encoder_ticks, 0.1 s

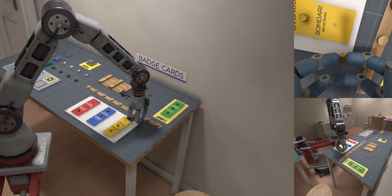R joints 82 29 108 -1 43 -46, 382 -526 836, -1 -1 -100, 81 -58 0, 7, tips 18 -11 130, 18 12 130, -18 5 131, -18 -6 130. Torso joints 300. Base. Camera -576 -355 1657, 80 -17 -58, -18 -98 5
2985,2377,3272,2041,2536,1519,7,18,-11,130,18,12,130,-18,5,131,-18,-6,130,300,0,0,2048

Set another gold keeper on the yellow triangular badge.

2964,2353,3328,2048,2512,1477,0,18,-4,125,18,-1,123,-18,-8,122,-18,7,122,300,0,0,2048
